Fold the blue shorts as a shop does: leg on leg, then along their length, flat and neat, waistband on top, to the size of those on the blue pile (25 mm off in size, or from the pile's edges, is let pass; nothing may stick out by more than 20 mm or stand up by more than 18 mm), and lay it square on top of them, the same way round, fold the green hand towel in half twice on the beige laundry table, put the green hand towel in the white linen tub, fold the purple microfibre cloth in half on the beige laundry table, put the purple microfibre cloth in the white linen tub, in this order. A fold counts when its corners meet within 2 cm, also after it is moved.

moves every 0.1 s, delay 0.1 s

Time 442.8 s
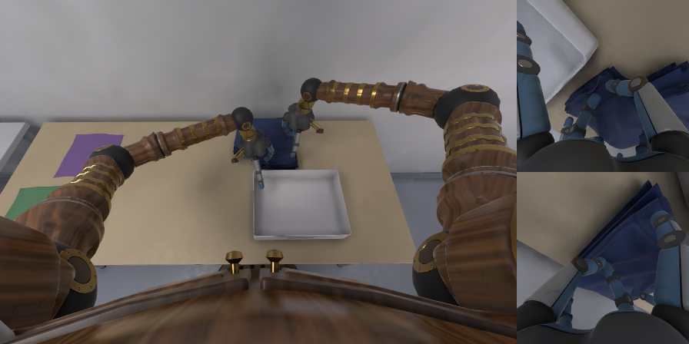C562 R542699408489599509401489499000t500495678i612500679m500508678r388500678e620588335 L505706376525597500403525499022t500521678i645500659m500480679r354500658e396627324

R498504500494499499500t500513491i496500501m500480486r504500502
R498506500494500500500t500524483i506500497m500467473r494500498
R499508500495500500500t500528479i508500497m500461467r492500498
R500509499495500499500t500528479i507500497r493500498
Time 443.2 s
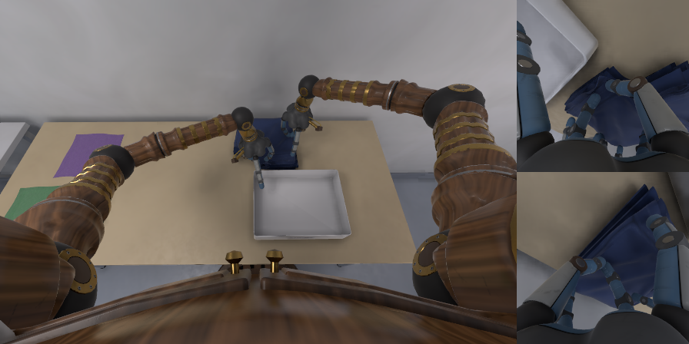C562 R541702408489599500401489499000t500494677i610500679m500507678r390500679e616590337 L505706376525597500403525499022t500521679i645500659m500480679r354500658e396627324

R500509499495500499500
R499509499496500500500i502500499m500461467e487506505
Rt500528480
Rt500529480m500460467
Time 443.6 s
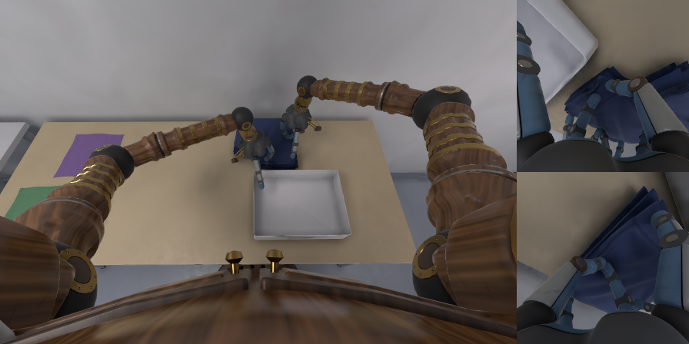C562 R541705408489599494401489499000t500495677i614500677m500507678r385501677e611593339 L505706376525597500403525499021t500521679i645500659m500480679r354500658e396626325

R500501499
Rt500528479r500499500
Rm500459466
hold
R500499499 L499501498t500510503
R500492499 L499493498
R500485499 L499485499t500510503m500499500
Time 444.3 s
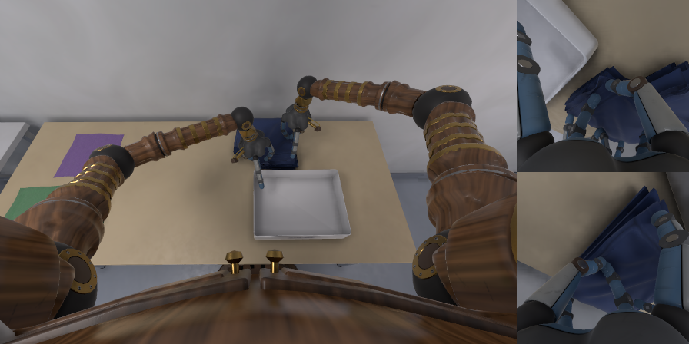C562 R541705408489599495401489499000t500495678i615500677m500508678r385501677e611593339 L505705376525597500403525499023t500522679i645500659m500480679r354500658e396626325

R499481499 L499480499
R500480499 L500478498t500496498m500498500e497490506
R501480498500499500500i501500500 L499479499t500493497e497489506
R501480496501498501500i502500500m500460467r499500499 L497480499m500497500
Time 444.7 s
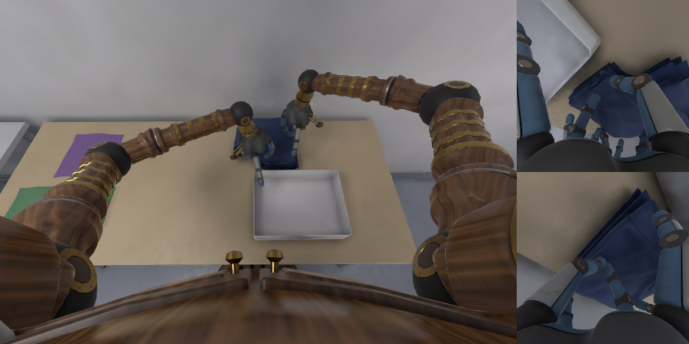C562 R542698408490599494401490500000t500495678i615500677m500508678r385500677e613589339 L505698375525597500403525499032t500530682i645500659m500479679r354500658e395623326

R504481493502497501500t500518486i510500496m500471478r490500495 L491481498
R509481489502497501500t500505496i519500489m500489493r477500487e515489494 L484483497t500501499m500497500
R512482485502496501500t500489501i526500482m500507500r478500486e519487491 L478484497
R514483483502496502500t500495501m500504501r481500485 L475484496t500503500m500497500
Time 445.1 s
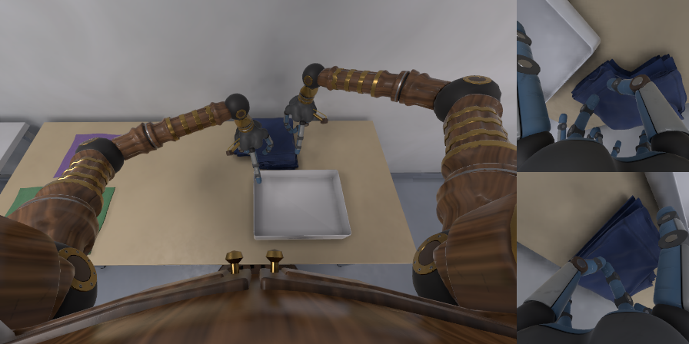C562 R544690405489599496401488495000t500494678i625500673m500507678r373500672e620584336 L501690375525597500403525499029t500524679i645500659m500476678r354500658e390620326

R515485482502496502500t500492501i512500490m500509501r489500491 L473486496
R515488482502496502500t500497500i505500496m500505501 L472488497500501500500t500503500m500496500
R515490483501495502500t500492500m500509500 L473490497500504500500e481490493
R515491484501495502500t500498500m500503500 L475491497501507501500t500503500m500497500
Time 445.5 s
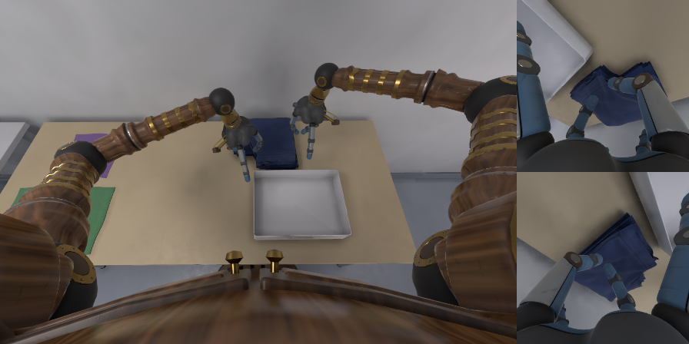C562 R550684398486599499402486489010t500485679i645500658m500515679r354500658e631579329 L489684374526597501403526500035t500528679i645500659m500473678r354500658e381618321

R515491485500495501500t500494500m500507500 L476492497502508502500t500503500m500497500
R515492484500494501500t500497500m500503500e514493488 L476492496502508502500t500504500m500496500
R515493483501494502500t500492500m500508500 L475493497501508501500t500504500m500496500
R516493484501494502500t500497500m500503500 L475493497501508501500t500503500m500496500
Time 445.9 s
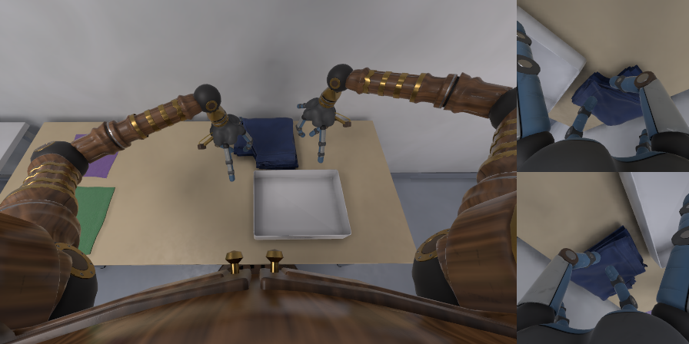C562 R557680391484599499403484480022t500479679i646500657m500521678r354500658e639577322 L478680373524597500404524511043t500532679i645500659m500469678r354500658e372613318

R516494484500495502500t500493500m500507501 L476494497502508501500t500503500m500496500
R516495484500495501500t500497500m500503501 L476495497502507502500t500503500m500496500
R515497485500495501500t500492500m500508500 L477496497501507502500t500503500
R515498486500496501500t500498500m500503500 L479497497501507501500t500504500m500497500e489490494
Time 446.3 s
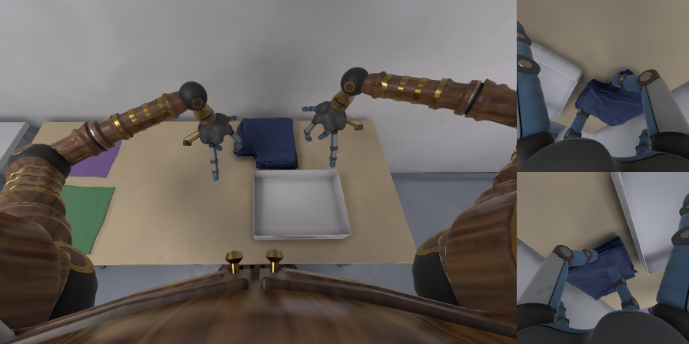C562 R564677384481598499406482472035t500472679i646500657m500527679r354500658e647575314 L467678373522597500405522523052t500536679i645500659m500464678r354500658e365610314

R514498486501496501500t500494500m500507500 L479499497501506501500m500497500
R512498488501496501500t500492500m500509500 L482499497501505501500
R507499492500498501500t500492500 L489499498
hold
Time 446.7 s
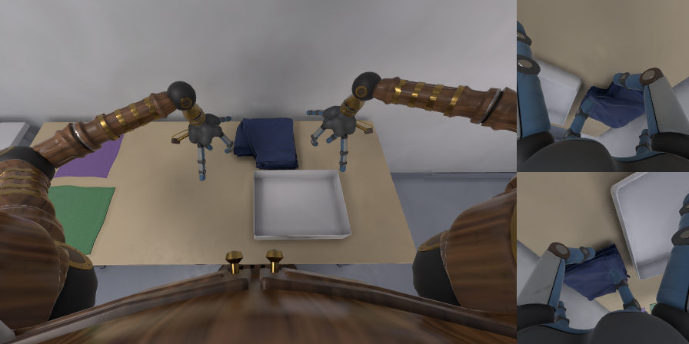C562 R570677379480598500408481465050t500465679i646500657m500534679r354500658e652575306 L459677372521598500408520533059t500540679i645500659m500461678r354500658e360607310

hold
hold
hold
hold
